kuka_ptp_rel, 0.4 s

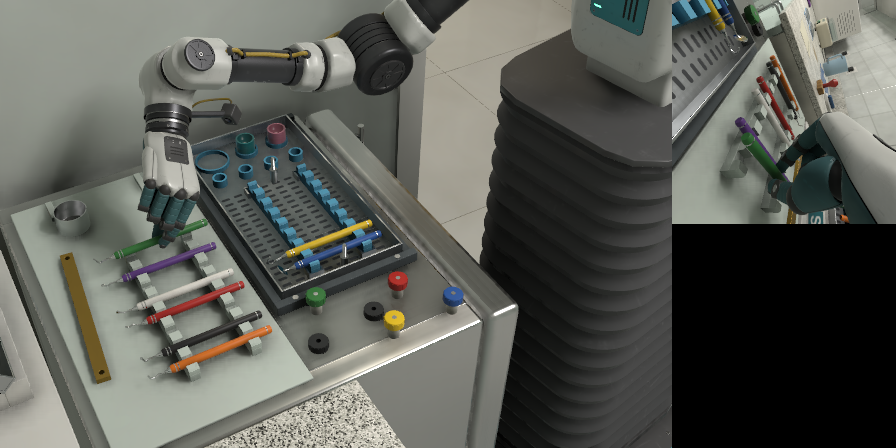R joints 43 20 68 61 -78 -92, 656 -274 49, 52 6 -85, 18 97 17, 0, tips 15 36 125, 16 57 125, 6 44 67, -10 41 60, -22 41 54. Torso joints 344. Base. Camera 1047 613 901, -46 -59 -67, -78 63 -1

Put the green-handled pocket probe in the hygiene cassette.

PTP_REL {A1 -10.68, A2 2.34, A3 21.05, A4 2.36, A5 -1.74, A6 11.83}
